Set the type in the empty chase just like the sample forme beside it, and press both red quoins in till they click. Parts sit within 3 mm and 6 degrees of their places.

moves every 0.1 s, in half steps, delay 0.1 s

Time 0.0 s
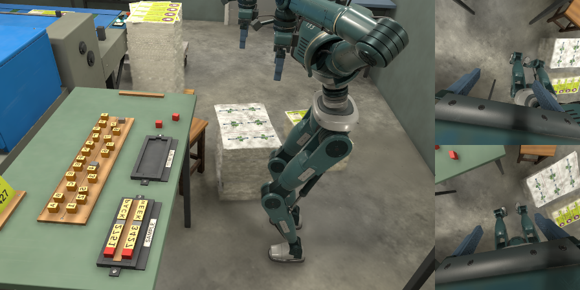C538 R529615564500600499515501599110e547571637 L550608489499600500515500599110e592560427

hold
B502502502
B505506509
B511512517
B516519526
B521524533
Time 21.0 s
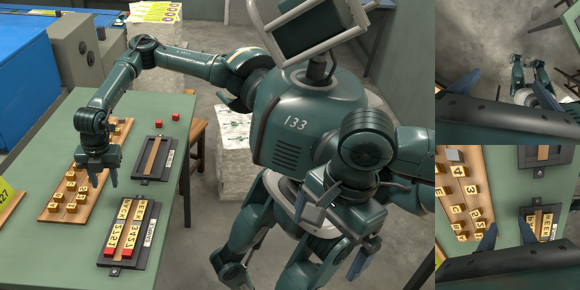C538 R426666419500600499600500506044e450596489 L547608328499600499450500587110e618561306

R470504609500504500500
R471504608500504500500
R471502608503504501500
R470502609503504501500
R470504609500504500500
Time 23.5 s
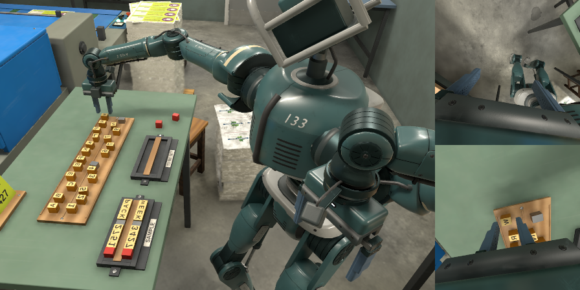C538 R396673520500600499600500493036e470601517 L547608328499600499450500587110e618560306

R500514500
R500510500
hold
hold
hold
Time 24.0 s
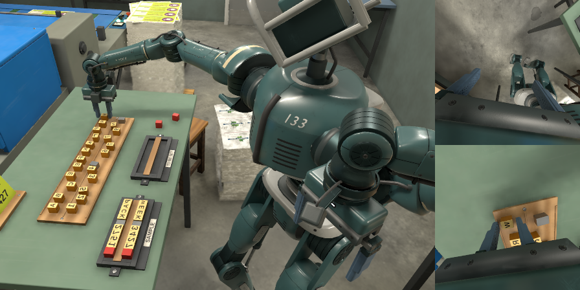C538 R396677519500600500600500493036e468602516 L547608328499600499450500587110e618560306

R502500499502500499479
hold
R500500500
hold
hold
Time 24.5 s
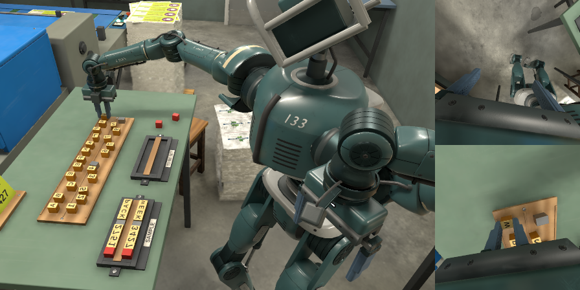C538 R396677519500600500600500493023e468602516 L547608328499600499450500587110e618560306

hold
R500486500
R500460500
R515446490
R547450473499500498500
R573466459498500496500
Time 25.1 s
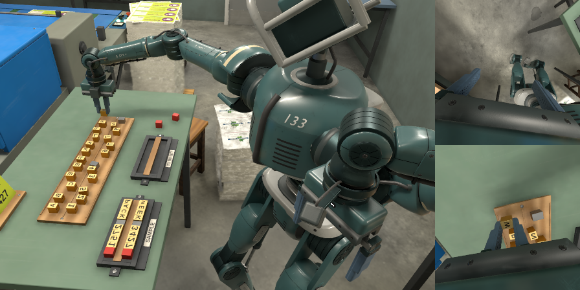C538 R397670518500600500600500493023e471601518 L546608328499600499450500587110e618560306

R586486449499500494500
R593500444499500494500
R595504445498500492500
R595504445
R595504445497500495500e554504521
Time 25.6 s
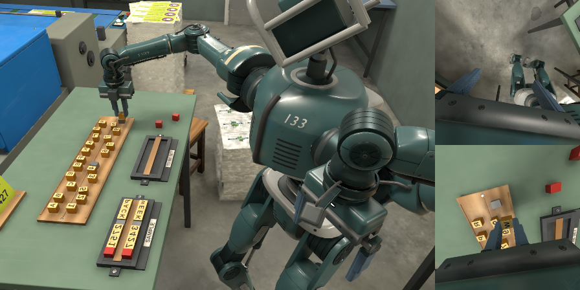C538 R420666506504600500600496493023e488600530 L546608328499600499450500587110e618560306

R595504445498500492500e548508518
R594502443498502492500
R594504443498502492500
R593506446499500494500
R577514457499500494500
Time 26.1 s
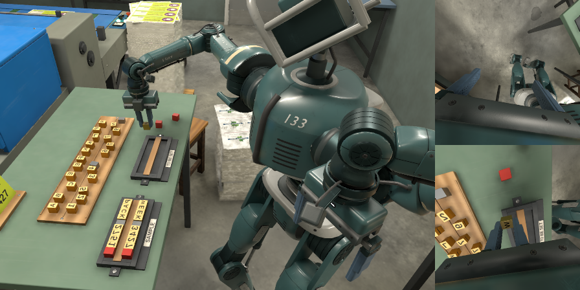C538 R447667489509600499599491492023e503600535 L547608328499600499450500587110e618560306

R550526471
R526528484
R511516494
hold
hold
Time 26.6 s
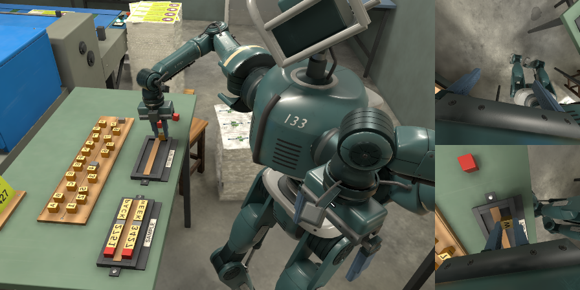C538 R457672484511599499599489492023e504600535 L546608328499600499450500587110e618560306

hold
R500506504498498501500e510506502
R502514508499498503500e514504504
R503518510e511502503
R501518511
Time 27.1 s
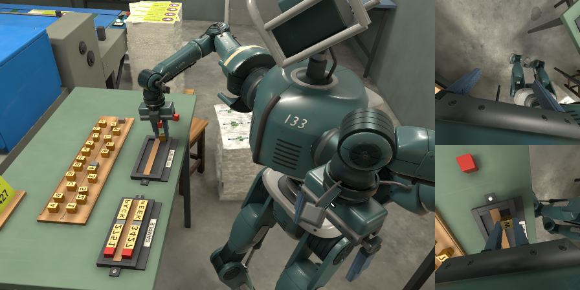C538 R457673485510599498599490493023e505600535 L547608328499600499450500587110e618560306

R498512508
R497506504499500503500
R499508503499500512500
R503514505501500520500
R505512504501500515500
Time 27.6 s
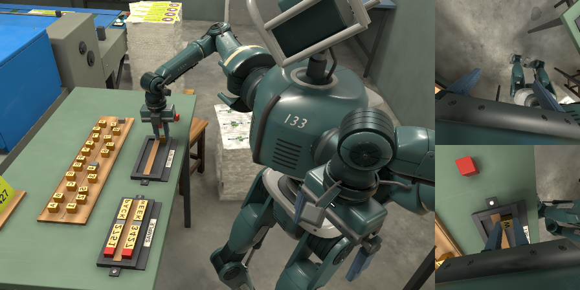C538 R457677487504600498600496493023e509600536 L546608328499600499450500587110e618560306

R503506501
hold
R500502500500500500500
hold
hold
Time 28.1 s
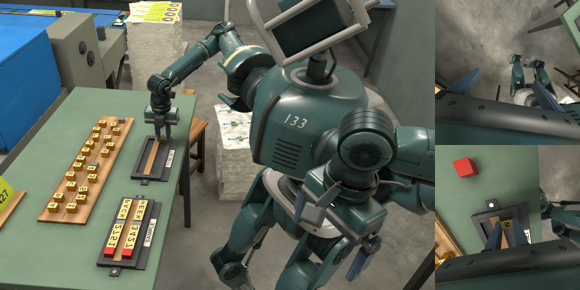C538 R457679487499600499600501493023e510600536 L547608328499600499450500587110e618560306

R500500500500500500510
R500500500500500500509
hold
hold
R500496500
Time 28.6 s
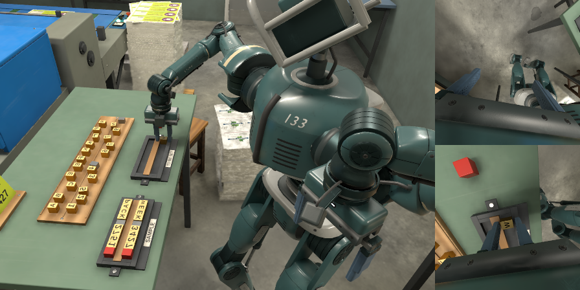C538 R457679487499600499600501493032e510600536 L547608328499600499450500587110e618560306

R496474497
R489454492500500500512
R459458474
R428476454500498500500
R409492444502498499500
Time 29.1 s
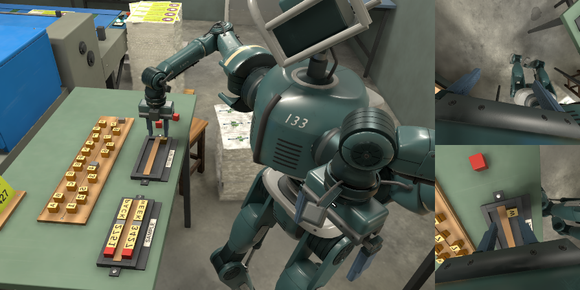C538 R451671483499600499600501494044e507600536 L547608328499600499450500587110e618560306

R408498442502498499500
R411500443
R409498444
R409498444500498500500
R409500444e418496435 Le500500500
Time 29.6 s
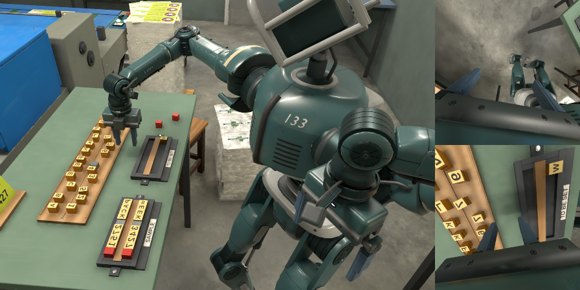C538 R427670468500600499600500495044e479600524 L547608328499600499450500587110e618560306

R409500444501498502500
R409496444
R412498445
R415500446501498502500
R432508457
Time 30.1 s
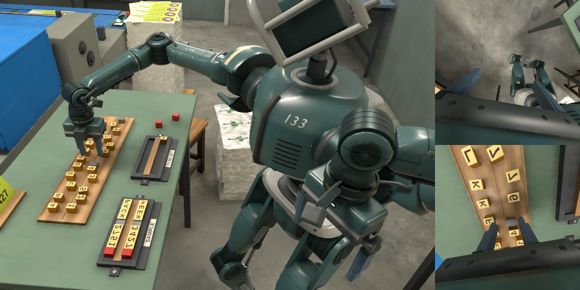C538 R400670451500600500600500497044e455600500 L546608328499600499450500587110e618560306

R453516471
R475512486
hold
hold
hold
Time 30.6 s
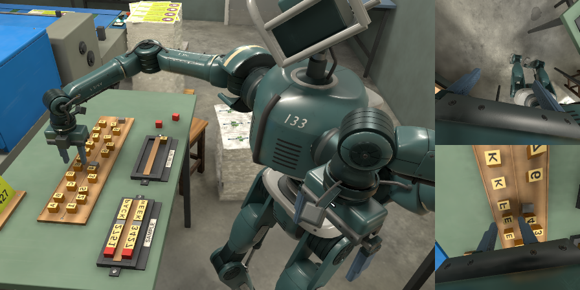C538 R394672447500600500600500497044e451602492 L547608328499600499450500587110e618560306

hold
hold
R499502503
hold
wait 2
R501518497500500500492
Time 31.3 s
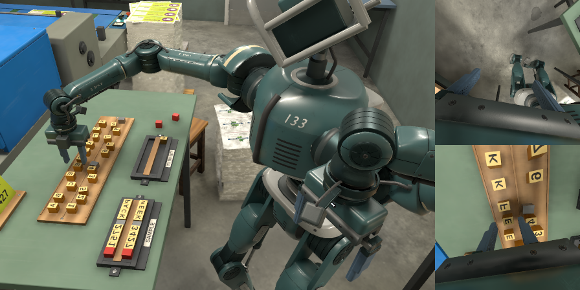C538 R394672447500600500600500497044e452602493 L547608328499600499450500587110e618560306

R502534495
R503528496
hold
hold
hold
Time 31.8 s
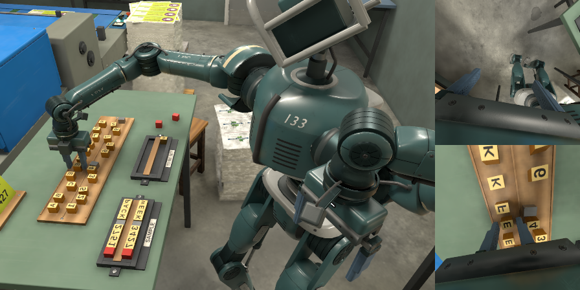C538 R394677446500600500600500497036e451603492 L547608328499600499450500587110e618560306

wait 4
R499498498
hold
hold
hold
R502500499500500500479
hold
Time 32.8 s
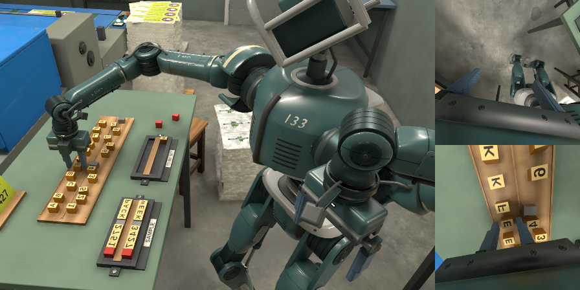C538 R394677446500600500600500497036e451603492 L547608328499600499450500587110e618560306

hold
hold
hold
hold
R498486501e501486502
R498460501
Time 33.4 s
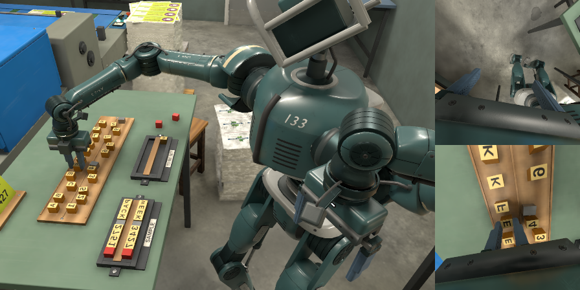C538 R394677446500600500600500497023e451603492 L547608328499600499450500587110e618560306

R518444508499500498500
R551450527500500496500
R577468543500500496500
R590488550500502496500
R596500553500502496500
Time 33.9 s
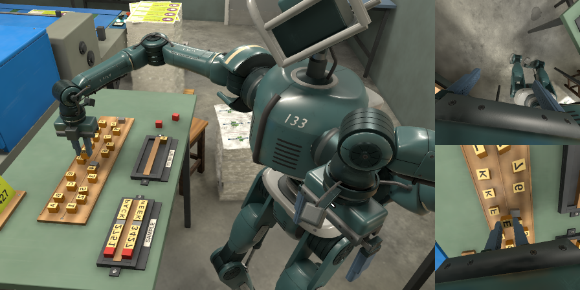C538 R406666453502600500600498497023e460599507 L547608328499600499450500587110e618560306

R598504552499502494500
R599504554499502494500
R599504554499502494500
R598504552501502493500
R598504552
